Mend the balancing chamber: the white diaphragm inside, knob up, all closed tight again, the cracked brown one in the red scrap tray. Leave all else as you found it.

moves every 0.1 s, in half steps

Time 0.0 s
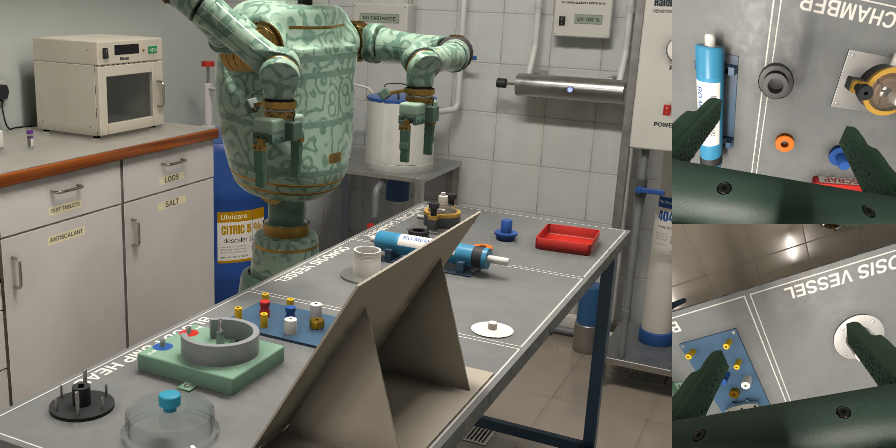C516 R474601690500600500553500585110e418505712 L549601764500600499553501585110e577546831

hold
hold
L502500499498502499500
L506502493495506496500
L510502486492508493500e501498502
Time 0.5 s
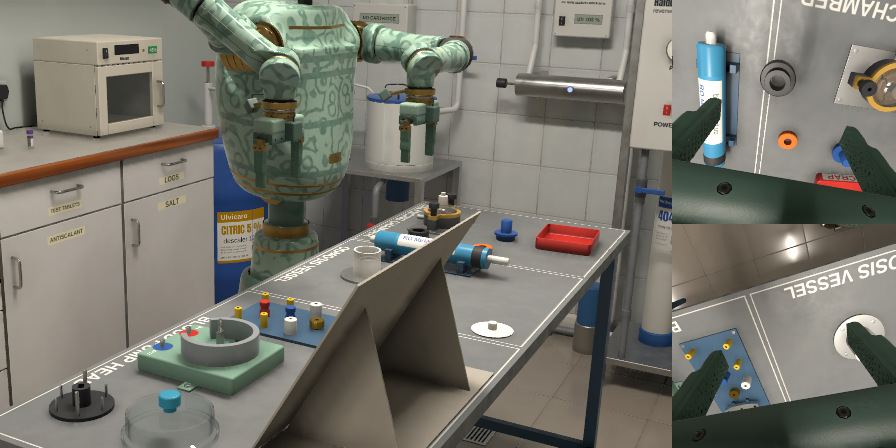C516 R474601690500600500553500585110e418505712 L550601763502600497555502584110e577546832

R499498502 L516502482488512492500e503494503
L521502477484518489500e505494506
L525500470481522486500e506496508
L529498465476526481500e506496508
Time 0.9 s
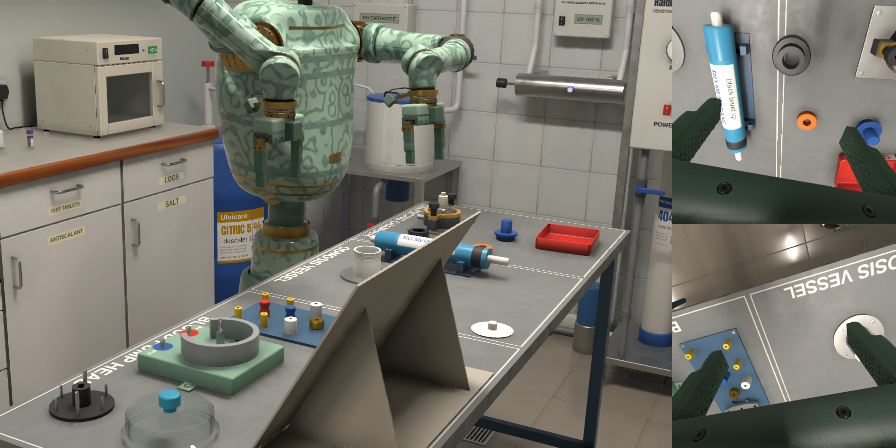C516 R474601690500600500553500585110e418505712 L555601757509598485566506575110e578545832

L531496459473532478500e507496510
L532490453472538473500e507496512
L534484449472544469500e507496512
L532478447469550464500e509496513
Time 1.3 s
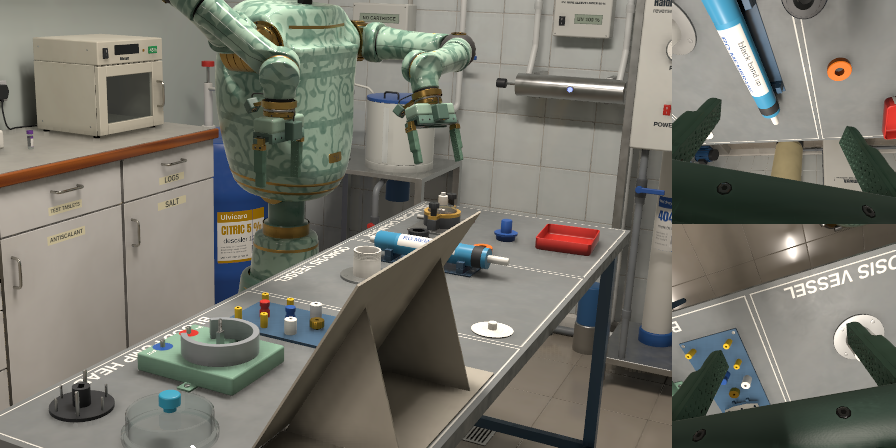C516 R474601690500600500553500585110e418505712 L562599748521590462585502552110e579544834

L529470444468556459500e510494515
L521462444468560451500e510494515
L512454443468566445500e510494515
L501448446468572439500e510496517
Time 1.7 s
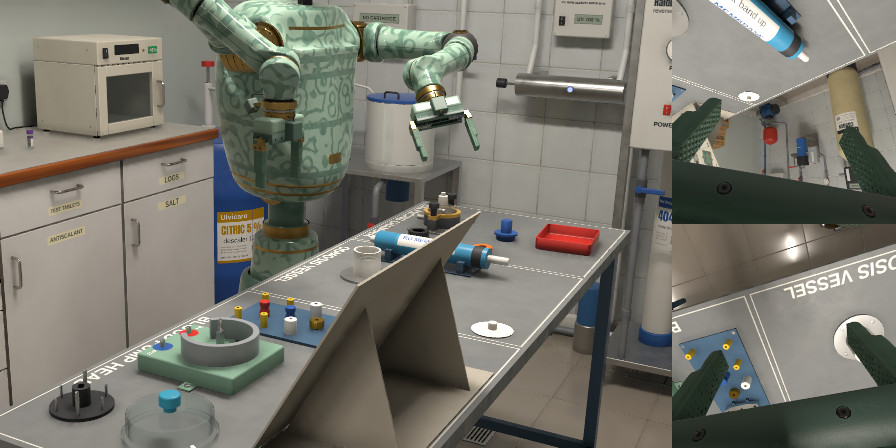C516 R474601690500600500553500585110e418505712 L566591736526569433596475512110e581543837

L487440450468576432500e510494517
L471436458468578424500
L453436468468582418500
L437438480469584414500
